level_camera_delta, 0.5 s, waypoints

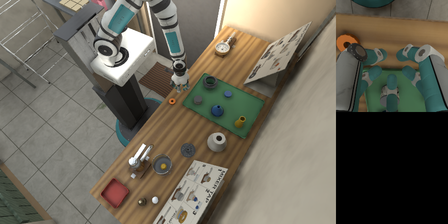R -1 996 660, 0 100 0, 100 0 7, 35, tips 0 -26 147, 24 -8 146, 15 21 147, -15 21 147, -24 -8 146. Base. Camera 1066, -8 90 44, 100 8 0

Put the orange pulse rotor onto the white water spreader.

R489486487500506500520t500489500i511496500m507509500r493509500l489496500 B500500500
